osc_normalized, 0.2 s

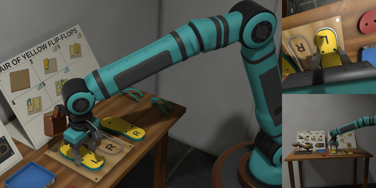R 614 534 34, -1 0 -100, 16 99 0, 54. Camera 108 1208 827, 35 -75 -56, -90 -43 1

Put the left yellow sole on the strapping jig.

[0.000, 0.000, 0.000, 0.000, 0.000, 0.000, 0.27]
